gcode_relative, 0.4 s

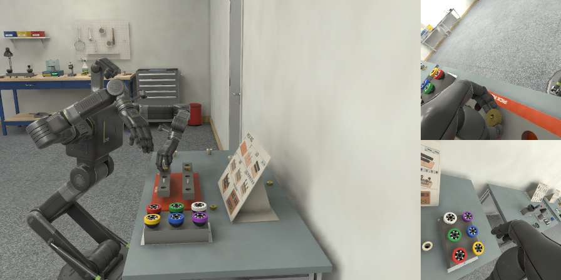R 474 -431 322, 0 0 -100, 88 -47 0, 96, tips 15 -12 123, 21 106 124, 4 106 125, -13 107 122, -28 104 102. L 396 -40 95, 0 1 -100, 27 96 1, 28, tips 16 -24 125, 24 -68 125, 6 -66 125, -10 -43 56, -22 -42 50. Base. Camera 1093 -1653 706, -27 93 -26, 96 28 -1

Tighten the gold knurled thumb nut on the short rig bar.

T1 G91 G1 X-0.2 Y-0.2 Z0.0
T2 G91 G1 X-0.2 Y-0.1 Z0.0 A-0.2 B-0.1 C32.1 S32.7
T2 M100 (thumb) 0.0 2.8 -0.5
T2 M100 (middle) 0.0 -2.3 0.0
T2 M100 (ring) 0.1 1.8 3.2
T2 M100 (little) -0.4 1.0 2.7
